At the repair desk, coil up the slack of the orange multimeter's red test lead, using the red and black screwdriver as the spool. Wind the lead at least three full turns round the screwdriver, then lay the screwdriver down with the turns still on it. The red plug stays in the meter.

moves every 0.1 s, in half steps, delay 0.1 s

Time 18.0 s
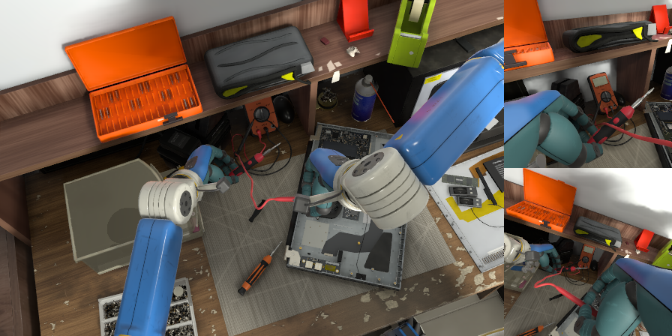C561 R506672330468594486495513599000t518536606i519552609m507545562e587630364 L471715367554583516529500404011t515467624i521441625m503441625e447686253

hold
R491514481e484482485 L498494501502500496500
R479534464502502499500e461480474 L495490506503498490500
R471556447500504497500e440500469 L491486509505496484500
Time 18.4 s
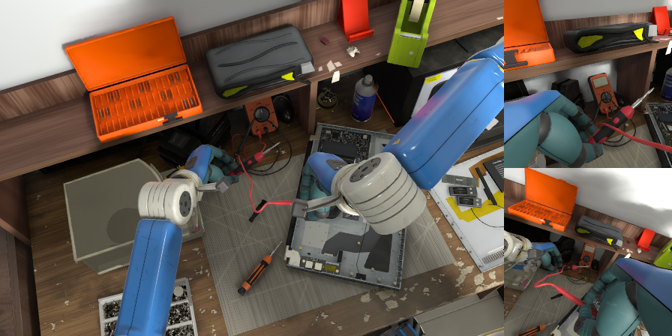C561 R505674328468594486495513599000t518536606i519552609m507545562e586629363 L471715367555582517530500404011t515467624i521441625m503441625e447687252

R474574440499504496500i502491494e432524471 L489486508506496481500
R484590445499504496500t501510495i502490493 L488488511508496480500
R499598454499504496500t501511494i502489492 L489486513509496481500t503478492i499515494m501509497
R516602471500504497500 L492486513507496483500
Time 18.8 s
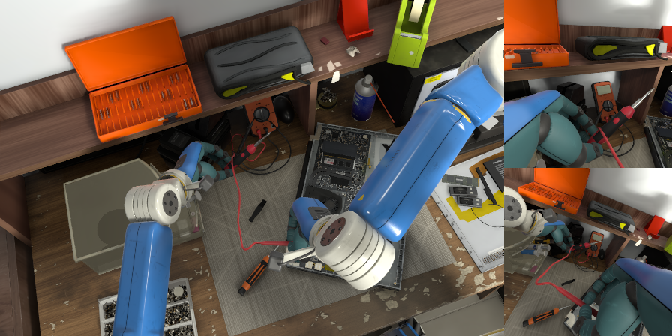C561 R500690317471595487499513599000t518536606i519552609m507545562e574632357 L468713369565573522532500405011t515467624i521441625m503441625e448689253

R531602485500504497500i502488492 L494488512505496484500
R546592501 L499492508
R555578517497502500500 L501494504501498494500
R564568537 L501492502
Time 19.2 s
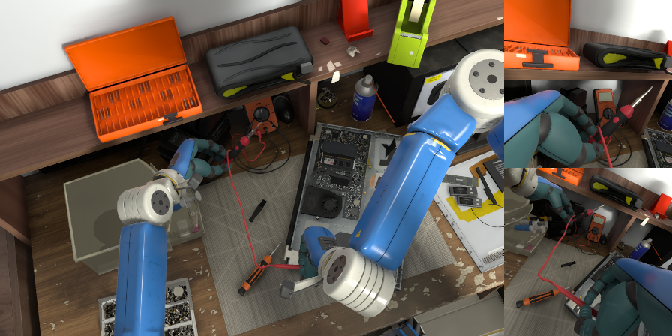C561 R506711315472595488501513599000t518536606i519552608m507545562e569643358 L467711372571566526534500406011t515467624i521441625m503442626e449692254

R569566551498502501500 L503494500502500499500
R569566564497504502500 L503496500501502502500
R561562574497504502500 L503498500500502500500
R552556586497504502500 L503496500500502500500
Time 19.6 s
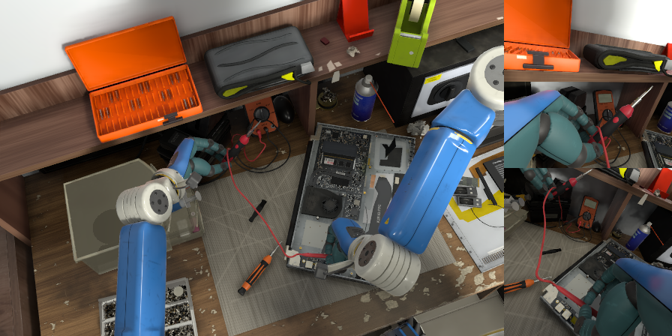C561 R521726329471595486504516599000t518536606i519552608m507545562e586653369 L467711372572565526534500406011t515467624i521441625m503442626e449692255

R543550593498504501500 L504496499500502500500
R531542601498504501500e586508524 L504496499500504500500
R520532606498504504500e578502515 L504496499500504500500
R507520611498504504500t501508496i502491494e567496511 L504496499500504500500
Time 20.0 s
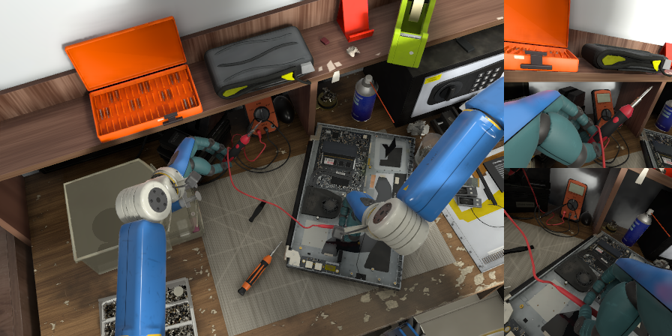C561 R527735346469594485506517598000t518536606i519552608m507545562e600656373 L467711372572565524532500405011t515467624i521441625m503442626e449692255

R496514614498506504500t501507497i502493495e552496507 L504498499500504500500
R485506612498506504500t501508496i502492494 L504498499500506500500
R477502611499506506500t501509495i501490493 L505500496500508503500
R462500604499508508500t501510495i500489493e500512500 L507506493500508503500
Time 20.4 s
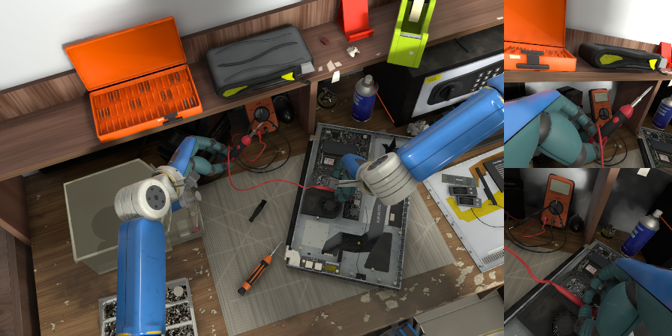C561 R525738369467593484509520598000t518536607i522552608m507545562e611655375 L468711372573565522529500404011t515467624i521441625m503442626e450693256

R452498597499510513500t502512494i500489492e484510499 L509512486499510506500
R439492576501510514500t502512493i501488491 L512522476499510506500
R431484555502512513500 L515528469499510508500
R424480535505514511500 L521538465498506511500
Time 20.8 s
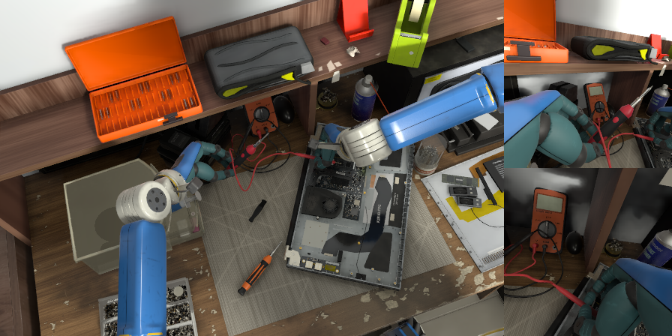C561 R514738388458590486513521597000t518536606i519552608m507545562e609657375 L469715369572568516522500402011t515467624i521441625m503442626e450694256

R422474525507516510500 L528542467496502515500e499500471
R423472516509514509500 L534546473495498516500
R427472511510514507500 L536540479496494518500
R427466491511512505500 L536540481496488518500
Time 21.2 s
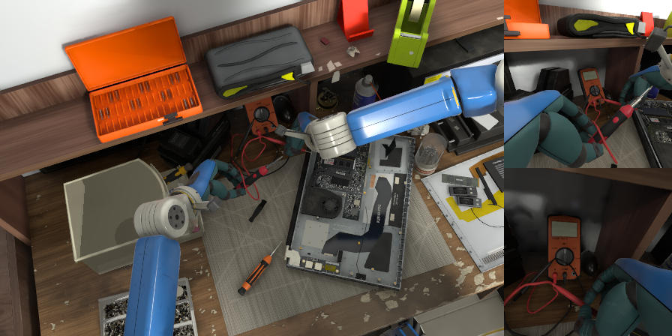C561 R496733393452587496523517596000t518536606i519552608m507545562e593660371 L475726362563576514522500402011t515467624i521441625m503442626e449695249

R423452472511510505500e422486470 L531534485496484518500
R424438456510508503500 L522524486495484514500
R428428448511506502500t501511495i502489493 L517514490497484510500
R437418447511506502500 L511504495499486506500
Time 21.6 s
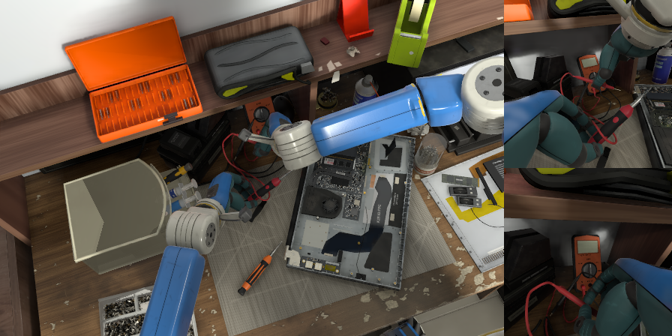C561 R480722387450587505529511595000t518536606i519552608m507545562e578656365 L479732360553583518533500406011t515467624i521441625m503442626e449695245

R450412448510504503500 L510500497500490503500
R466404446507502500500e463450470 L507494500501494502500
R482402441e474442474 L507490503
R501402433503498498500 L505488504500500500500
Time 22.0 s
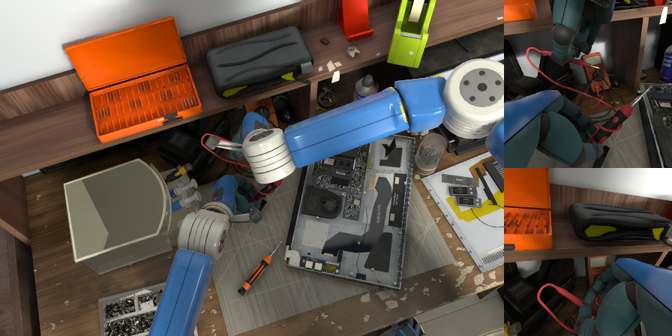C561 R472706377450586510530506595000t518536607i519552609m507545562e571650360 L480732360551583521538500407011t515467624i521441625m503442626e449696245

R516412427502496496500 L502486503
R531422420501494494500 L501484504499502498500
R545438415500494493500t502512493i503488491e511452495 L499482506500502497500
R558452413500494493500 L496482505502504499500
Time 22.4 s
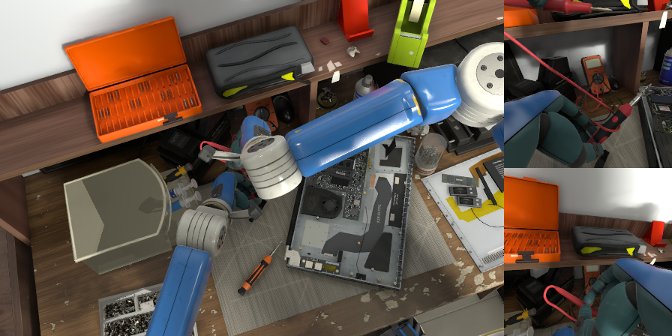C561 R476689362452587510528504596000t518536607i519552609m507545562e570639357 L480730361552583520537500407011t515467624i521441625m503442626e449695246

R567464415500494493500e518456497 L496480505503504498500
R563476427500496493500e518462497 L498482504
R553486444499496496500e513472498 L498486504500502497500
R534494468 L498492501
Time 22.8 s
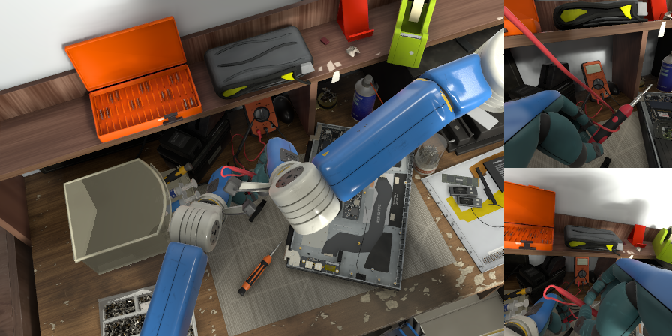C561 R487683346456589509525503597000t518536607i519552609m507545562e574629357 L479727362554582521535501406011t515467624i521441625m503442626e449694247

hold
Rt501510494i502489492
Rt501507497i502493495
Rt501505497i501494496
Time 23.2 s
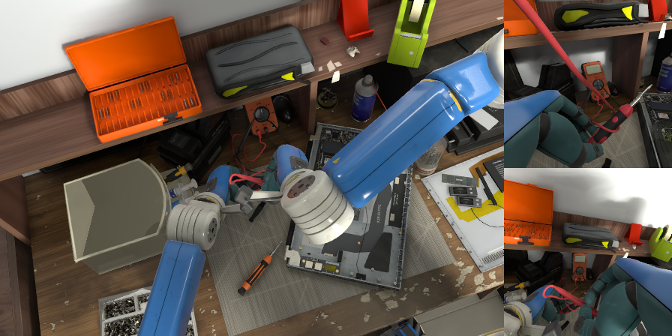C561 R490683343456590508524503597000t518536607i520552609m507545562e575628357 L479726362555581520535500406011t515467624i521441625m503442626e448693247

hold
hold
hold
hold
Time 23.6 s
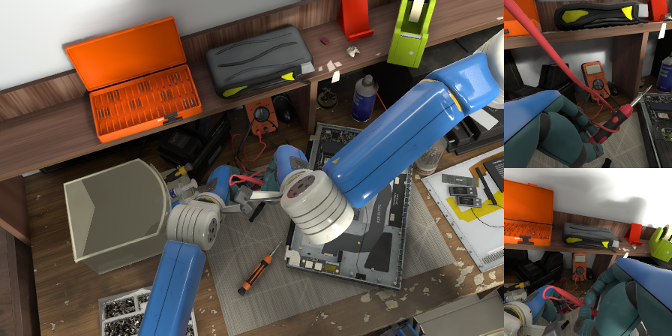C561 R490683343457590508524503597000t518536607i519552609m507545562e575628357 L479726362555581520535500406011t515467624i521441625m503442626e448693247

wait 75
Rt500505497i502493495
hold
hold
hold
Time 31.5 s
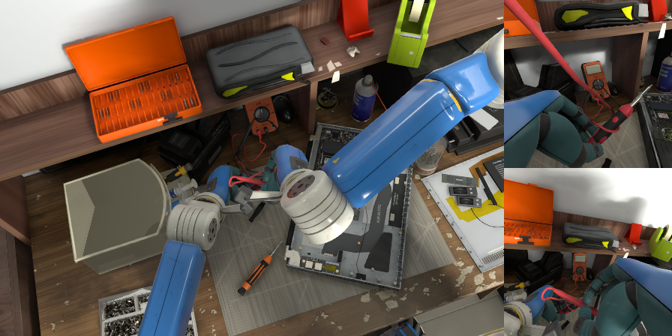C561 R490683343457590508524503597000t518535607i521552608m507545562e575628357 L479726362555581520535500406011t515467624i521441625m503442626e448693247

hold
Rt501507497
hold
Rt501508497
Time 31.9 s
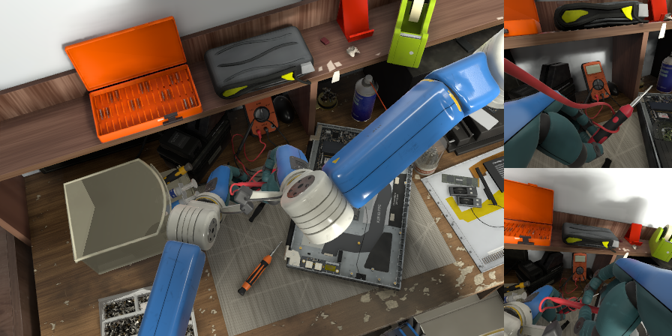C561 R490683343457590508524503597000t517535607i522552608m507545562e575628357 L479726362555581520535500406011t515467624i521441625m503442626e448693247

R506492498
R520476500t501508496i499493495 L503494500
R534460503i499492495 L501492502502502499500
R540462498t502509496 L501490502
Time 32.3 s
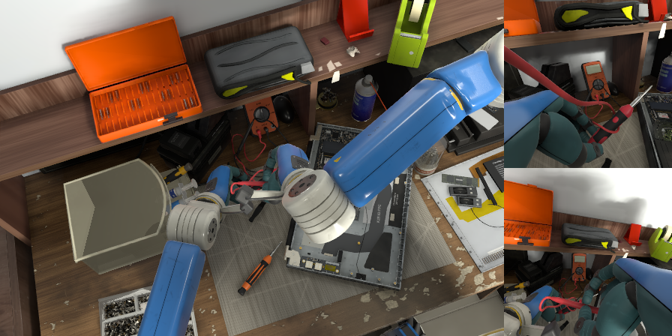C561 R491681343456590508524503597000t517535607i521552608m507545562e576627357 L479726362555581520535500406011t515467624i521441625m503442626e448693247

R539476486500502503500 L500490503500502497500
R540496466t502509495 L495486504501502494500
R544516448500502503500i501491494 L494484505503502493500
R542540435498502504500e484508495 L493480507504502492500
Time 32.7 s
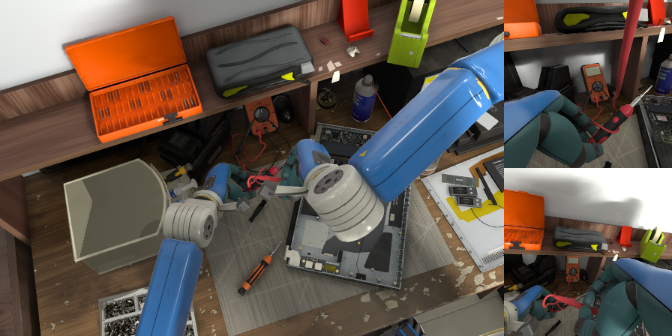C561 R499677341455589508524504597000t517535607i520553608m507545562e581624359 L478725363557580520533500406011t515467624i521441625m503442626e448693247

R535558430498502504500 L491478509503504490500
R527572438498502504500t502510495e459554498 L490480510503504490500
R521580450498502504500e453634514 L491482509503504490500
R524588465497502502500e466678522 L493484510503504490500
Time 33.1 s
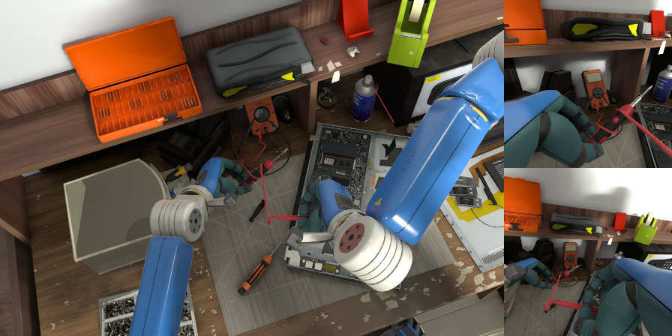C561 R506688328453588508526505597000t518535607i521552608m507545562e576629358 L476721364562576520531500405011t515467624i521441625m503442626e449693249

R530594480493502500500t501511494i500490493e492660520 L491482511504504492500
R542594499492502499500t502512493e523620518 L490480510503504493500
R549592516492502496500e545586524 L491480509503504493500
R553586538492502496500t502513492e565558532 L490480510503504493500
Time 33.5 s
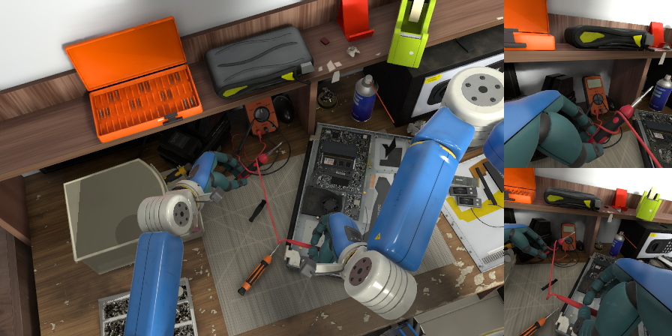C561 R511707323453588505527509596000t518534608i519552608m507545562e574660362 L474718367567571520528500404011t515467624i521441625m503442626e449694251

R553580556492502496500e577536535 L491486511503506493500
R545562561492504496500e579520534 L493484510501506494500
R536546556493504497500 L495486506501504494500
R523526535 L497490502
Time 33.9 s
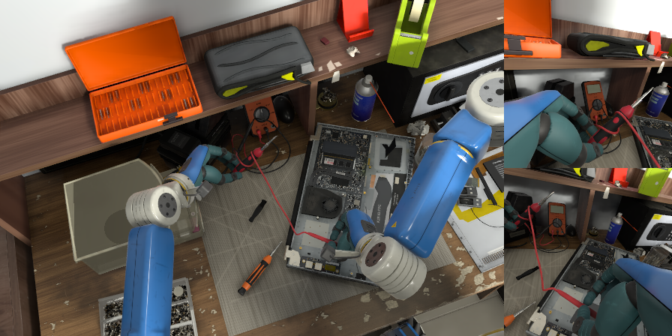C561 R522725334456590501530514594000t519534608i519552608m507545562e591669370 L472715369572567518524500403011t515467624i521441625m503442626e450694255

R511508515
R504498502500500500500
hold
R502498499
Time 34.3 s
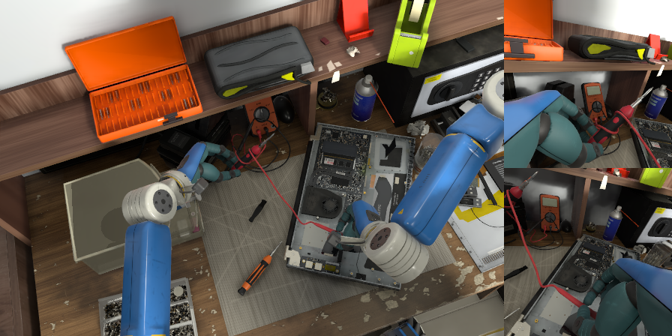C561 R523727338456590500530515594000t519534608i519552608m507545562e594670371 L471714369573567518524500403011t515467624i521441625m503442626e450694255

R504500505499500498500
R512512526496502498500 L498494501500502497500
R519524553492502496500 L496492505501504494500
R521530584488504497500e573492516 L496490508503506493500
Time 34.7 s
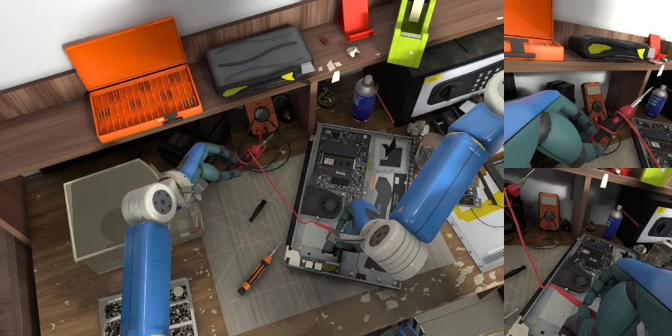C561 R524728340457590499531516594000t519534608i519552608m507545562e596670371 L471714369573566517523500403011t515467624i521441625m503442626e450694256

R516528604488506497500 L496490508503506493500
R506524614486506498500t500514492i502490494 L495492506501508492500
R496518614488506497500t500514491 L497494502501510494500
R482512612492508499500i502489493e520492503 L500498500500512500500
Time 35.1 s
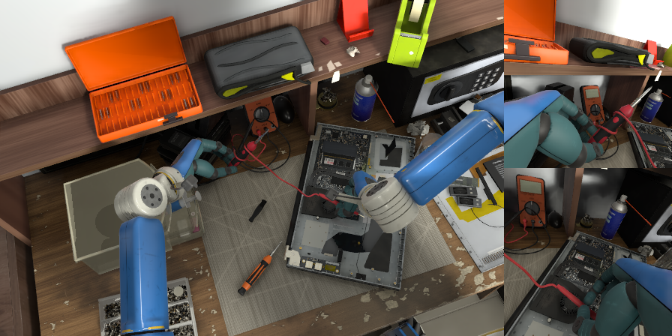C561 R526735362459591491535524590000t519535607i519552608m507545562e613669374 L470713371578561514518500402011t515467624i521441625m503442626e452695260

R470510606497508502500e496494501 L500498497500514507500
R458504595505510504500 L503502493499518513500e499482523
R447500580511510505500 L503506490499520518500
R435492564516510505500 L503514480498518524500
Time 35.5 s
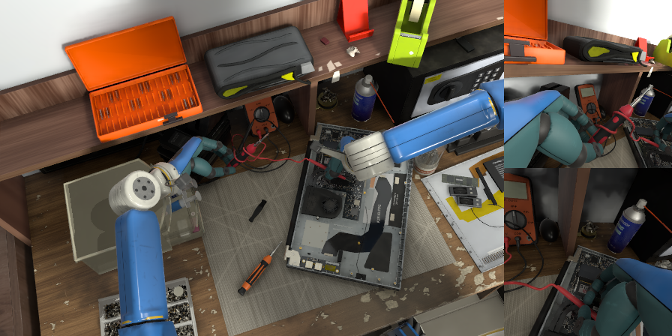C561 R521738381458590491539527588000t518535607i520552608m507545562e611668374 L469714371576565507509500400011t515467624i521441625m503442626e452694263

R425484547516510505500 L503526470499514526500
R418472530518508504500 L506536464500510527500
R419460517518506504500 L512544462502504526500
R431446511518500504500 L521546468500500524500
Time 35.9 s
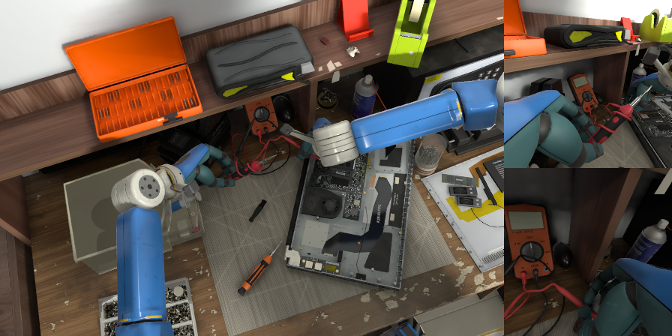C561 R506735393456590503545519588000t518535607i520552608m507545562e597669372 L469719366564577499498500400011t515467624i521441625m503442626e451692261

R446432500518496504500e453468487 L526538478501500522500
R459418481516490501500e467456492 L531530488500498520500
R468412459513486501500e476454495 L530522493501498514500e499502491
R475412439510482500500e485456496 L526514498500498510500
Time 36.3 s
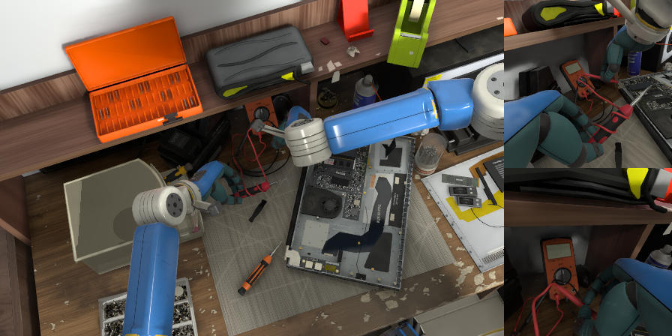C561 R493723393454588513542509590000t518535607i520552609m507545562e587663369 L473729361551586499499500400011t515467624i521441625m503442626e450694255

R476412426510482500500t501510494i501492495e485454493 L518502501500496507500
R482424417508482497500t501507496i500495497e477460489 L516498501
R483432409506482495500e475460486 L508490501500498500500
R487446401505480496500i499494496 L505486504500498497500
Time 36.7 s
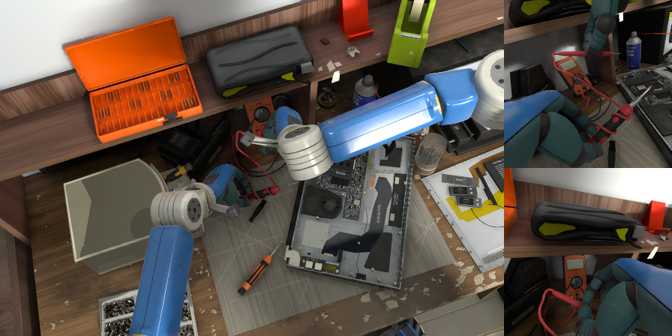C561 R488704377453587513529501596000t518536606i520553609m507545562e582652367 L477731361546589500501500400011t515467624i521441625m503442626e450693254

R492460394505480496500 L502480506500496497500
R502478390506482495500 L500476507499496496500
R512496390505482494500e470490482 L499474508501496494500
R522516395505482494500e474494484 L497470510501496494500
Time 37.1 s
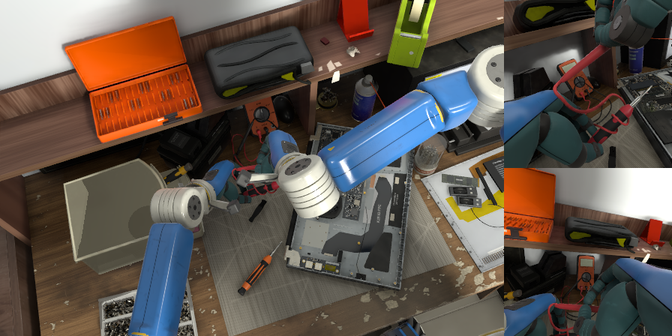C561 R486698358454588511517497598000t518535606i519554609m507545562e578649364 L477728362548588501503500400011t515467624i521441625m503442626e449693255

R533534409505482494500 L495468511501496494500
R546556427507482493500 L497468512499496496500
R555570450507484493500 L495470514499496496500
R562580480507486493500 L493470515501494494500
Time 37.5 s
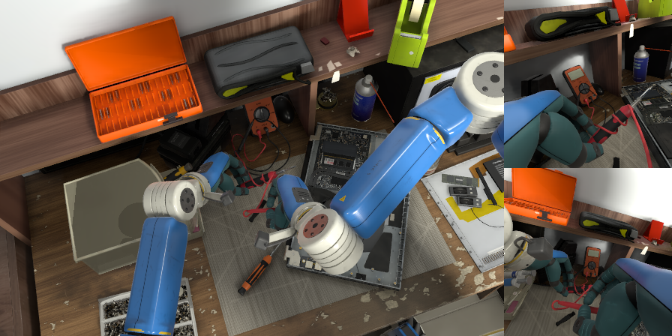C561 R492705339457590509504492600000t519535607i519553609m507545562e574650362 L476723364552586503506500400011t515467624i521441625m503442626e449691256

R561582503507488493500e526532518 L494472512
R550568521504492495500t500508495i502493496e533522518 L495478511500496497500
R538550525502494496500t500509495e529514516 L497484507
R522526516i501493497 L501492502
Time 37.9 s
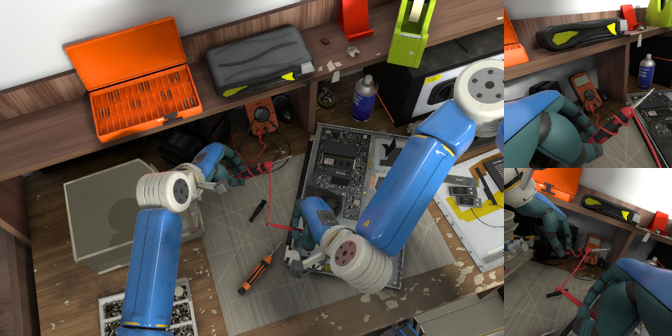C561 R503721338460591510496487599000t519534607i519553608m507545562e578656365 L474718367554584505509500400011t515467624i521441625m503442626e449689258

Rt500510494 L500492500502498499500
Rt500511493
hold
hold
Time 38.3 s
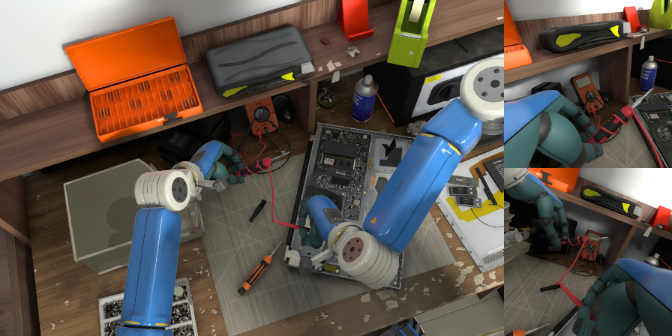C561 R506724340461592509494487599000t518534608i519551607m507545562e581658366 L474717367555584506510500400011t515467624i521441625m503442626e449689259

R503498500t501512492 L504496499
R505502506t501513492 L503494500
R511518522503496498500t501513491 L501492502499500498500
R518536541504494495500 L500490503499500496500
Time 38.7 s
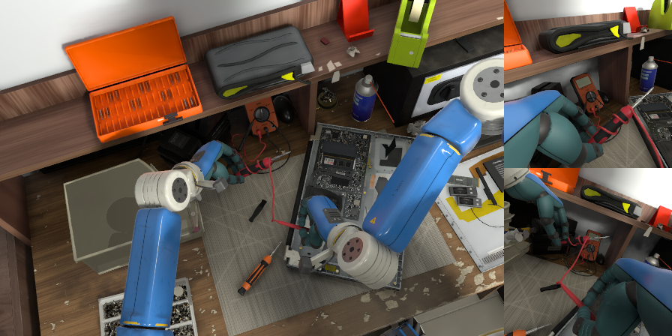C561 R506725341461592510494487599000t518534608i520551606m507545562e581658366 L474717368555584506510500400011t515467624i521441625m503442626e449689259

R524548567504492495500t501514491 L498488504501498494500
R523548587505490494500t501514490e551504520 L496488505501498492500
R520538599506490495500e551490520 L498490504501498492500
R514526604506490495500t500510495i501493497 L500494503501498494500
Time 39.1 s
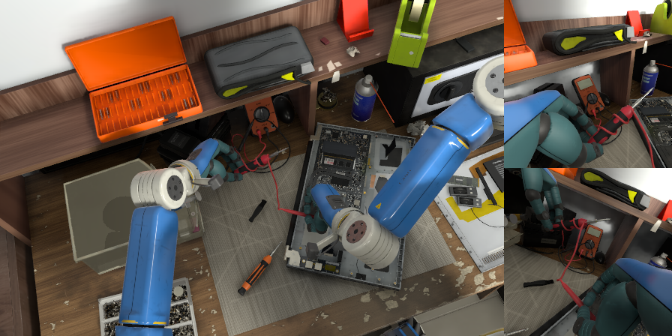C561 R509734353464593510488485598000t519538606i520549605m507545562e589660370 L473715368558581506511500401011t515467624i521441625m503442626e449690259

R504512608 L500496497500498497500
R496504600504496499500t501510495i502492495m500500501e534496510 L504500495
R496498560503498500500t501511494i501492494e515496504
Rt501512494i501491494e503494500
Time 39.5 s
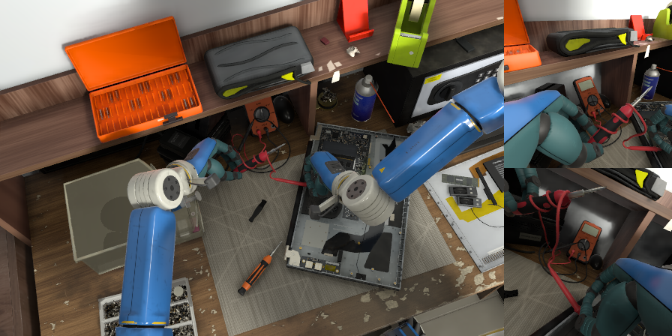C561 R510738375466593512483482597000t518539606i520549606m507545563e598658373 L473715369560580507512500401011t515467624i521441625m503442626e449690259

Ri502491494
R500496497t501510495i501492495m500500499
Rt500505497i500496498m500501497
Rt500500499i500501500
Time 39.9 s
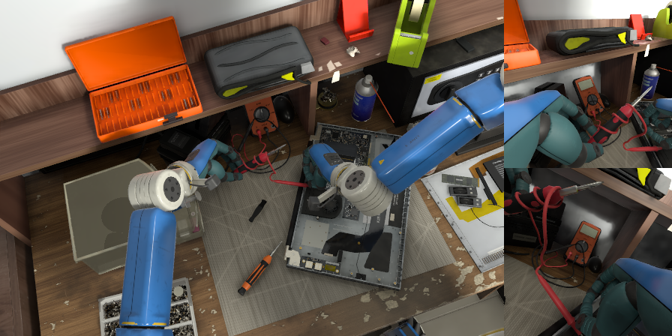C561 R510738377466593512483481597000t518540606i520549607m507545563e599657373 L473715368560580507512500401011t515467624i521441625m503442626e449690259

Rt500500499m500499500
R501492494499502506500t500498499i500504500m500500502
R497486490495504511500t500494500i499510501m500500507
R494482485493508517500t500490500i498514501m500499508
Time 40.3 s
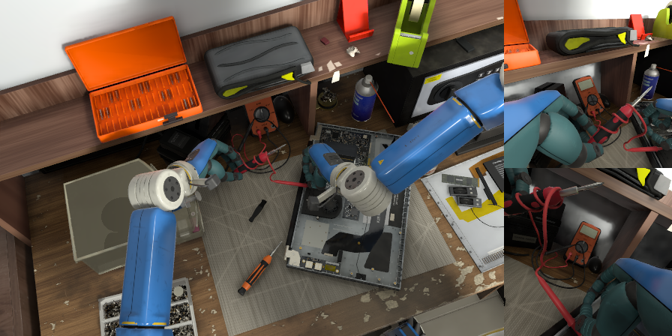C561 R510737377464593512484481597000t517537606i520552607m507546562e599657373 L473715369560580507512500401011t515467624i521441625m503442626e449690259

R491480481492510523500t500491501i498512501m500497509
R488484479492512526500t500495500i499506500m499498507
R486490478490512527500t500499500
R485500479492510523500
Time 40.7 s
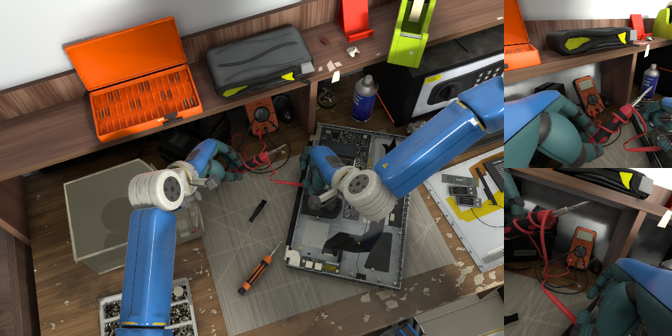C561 R507734374453588510492485599011t517528606i518565608m506543572e601660373 L473715369560580507512500401011t515467624i521441625m503442626e449690259

R484508485495508516500
R483514493497506510500e491540494
R484520499e493542493
R490518503
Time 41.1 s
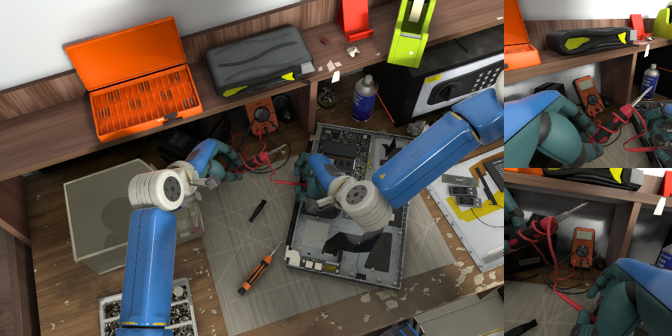C561 R502736370443581509500489599011t517529606i518566608m506543574e600670372 L473715368560580507512500401011t515467624i521441625m503442626e449690259

R491512501
hold
Rt500501500
hold
